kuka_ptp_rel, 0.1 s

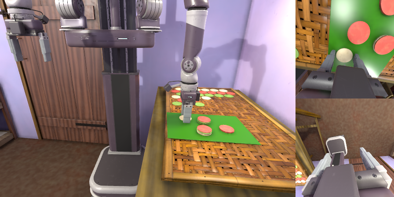R joints 7 19 15 127 0 18 -7, 347 -224 302, 0 0 -100, 0 -100 0, 94. L joints 34 48 54 79 28 0 24, 309 355 56, 0 0 -100, 100 -7 0, 60. Torso joints 837. Base. Camera 924 198 377, -93 -1 -37, -2 100 1

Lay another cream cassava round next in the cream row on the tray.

L: PTP_REL {A1 -0.02, A2 0.53, A3 -1.00, A4 0.54, A5 0.06, A6 0.00, A7 -0.04}
L: GRIP(53.7)
